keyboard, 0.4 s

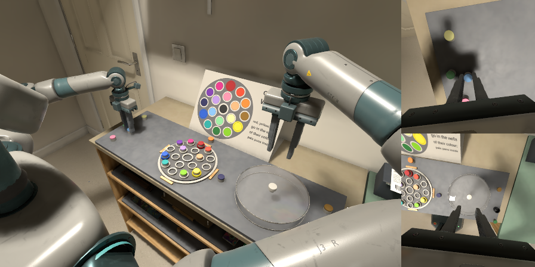R 217 416 467, 0 100 0, 81 0 -58, 44. L -348 624 863, 0 100 0, 81 0 -58, 25. Base. Camera 664, -1 61 80, 100 1 0

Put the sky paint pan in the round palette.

L> d32 r38 s27 e3 x25
